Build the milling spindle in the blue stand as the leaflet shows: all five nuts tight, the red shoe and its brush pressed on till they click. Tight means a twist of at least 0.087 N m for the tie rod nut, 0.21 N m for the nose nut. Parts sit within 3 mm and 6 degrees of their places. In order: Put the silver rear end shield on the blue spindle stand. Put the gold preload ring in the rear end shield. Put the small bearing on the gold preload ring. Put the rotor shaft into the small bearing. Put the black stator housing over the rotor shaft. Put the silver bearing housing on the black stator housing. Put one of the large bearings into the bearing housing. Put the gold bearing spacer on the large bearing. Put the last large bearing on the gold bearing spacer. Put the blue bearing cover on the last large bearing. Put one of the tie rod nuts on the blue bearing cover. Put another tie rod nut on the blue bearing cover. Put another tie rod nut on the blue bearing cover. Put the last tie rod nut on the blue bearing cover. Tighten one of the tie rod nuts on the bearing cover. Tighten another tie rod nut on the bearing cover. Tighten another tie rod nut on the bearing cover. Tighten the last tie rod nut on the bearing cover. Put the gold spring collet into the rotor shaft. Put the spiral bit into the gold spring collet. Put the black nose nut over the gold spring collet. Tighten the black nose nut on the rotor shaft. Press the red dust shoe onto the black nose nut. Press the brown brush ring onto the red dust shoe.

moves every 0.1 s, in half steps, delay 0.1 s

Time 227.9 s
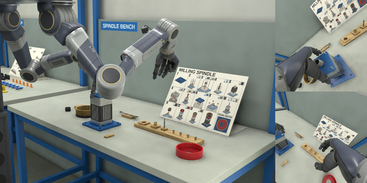C513 R524559583470594516549500587049t515515624i524579625m506579625r490540566l479540560e480552506 L457593640500600500430500428096t515508624i524397625m506398625r490459563l478460556e369567650

Lr500500502l500500502
hold
Lr500501501
Rt500497501i499504501m500496499 Lr500501501l501500501
Rt500489502i496513502m499480488
Rt500482501i494517501m499467469
Rt501482500i495520498m500471460
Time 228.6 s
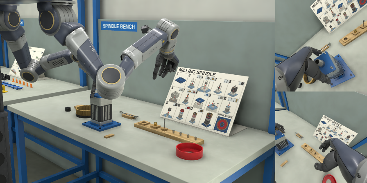C513 R524559583470594516549500587054t515508625i522588627m505566618r490540566l479540560e480552506 L457593640500600500430500428096t515508624i524398626m506398625r490460566l479460559e369567650

Rt501487499i495513497m501485466
Rt500490497i498508497m501496483
Rt500494498i498503498m501498493
Rm500500495
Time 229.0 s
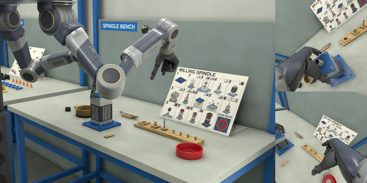C513 R524559583470594516549500587068t515491624i516603625m506543579r490540566l479540560e480552506 L457593640500600500430500428096t515508624i524398626m506398625r490460566l479460559e369567650

hold
R498500501t500506501i499498500m500501497
R505516507497502497500t500516501i500490500 L491482505499502498500
R513538517495506493500t500516501i500490500 L483462513497502499500
